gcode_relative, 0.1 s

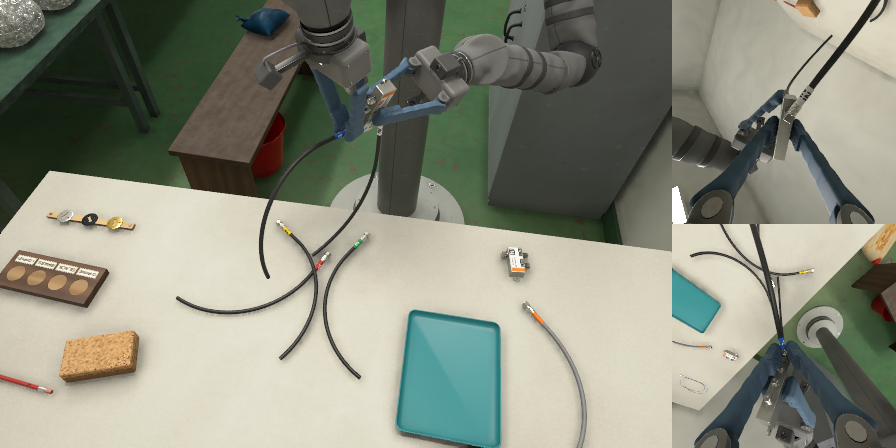R 662 -76 267, -14 11 -99, -65 -76 1, 8. L 638 -37 288, 76 -64 13, 64 67 -38, 16. Camera 1228 13 753, -61 -13 -78, -16 99 -4

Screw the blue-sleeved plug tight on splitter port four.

T1 G91 G1 X0.0 Y0.0 Z0.0 A0.0 B0.0 C0.0 S0.4
T2 G91 G1 X-1.2 Y-1.6 Z0.8 A2.2 B-1.9 C0.3 S0.2
